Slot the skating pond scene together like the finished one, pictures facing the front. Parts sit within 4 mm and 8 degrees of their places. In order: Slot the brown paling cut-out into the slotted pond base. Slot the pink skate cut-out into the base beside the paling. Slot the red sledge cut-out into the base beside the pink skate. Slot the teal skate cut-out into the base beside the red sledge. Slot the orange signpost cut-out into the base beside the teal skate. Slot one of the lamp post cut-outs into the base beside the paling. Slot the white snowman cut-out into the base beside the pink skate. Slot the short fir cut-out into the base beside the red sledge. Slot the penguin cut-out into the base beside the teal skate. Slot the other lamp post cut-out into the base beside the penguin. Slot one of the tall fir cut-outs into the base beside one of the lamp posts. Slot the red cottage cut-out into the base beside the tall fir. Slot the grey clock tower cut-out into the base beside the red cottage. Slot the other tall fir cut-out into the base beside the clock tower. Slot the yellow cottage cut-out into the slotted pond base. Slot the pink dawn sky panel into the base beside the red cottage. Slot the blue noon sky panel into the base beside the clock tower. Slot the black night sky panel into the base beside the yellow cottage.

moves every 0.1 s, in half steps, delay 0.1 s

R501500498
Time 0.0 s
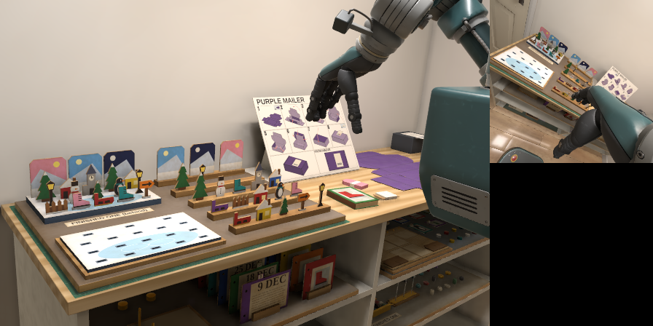C515 R542528464500600500446500584096t515488623i521606624m504606625r487607622l472604602e600465512

B501503505
B503509517
B506518533
B508527548
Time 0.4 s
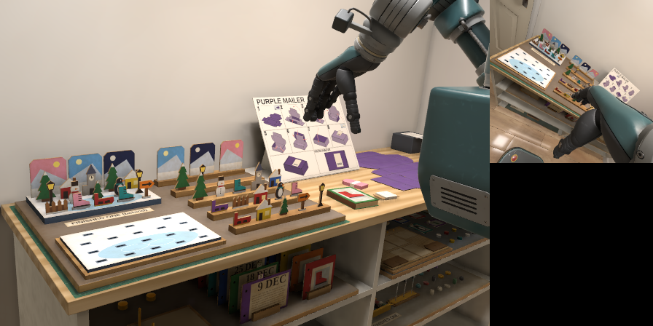C515 R540528461500600500443500582096t515488623i521606624m504606625r487607622l472604602e597465511

B509534559
B510538566
B511539569
B510538567
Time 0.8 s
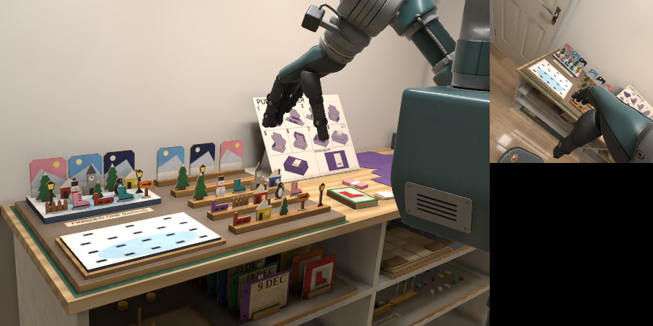C515 R521528441500600500429500570096t515488623i521606624m504606625r487607622l472604602e571465502

B509534562
B508529553
B506522540
B504513524
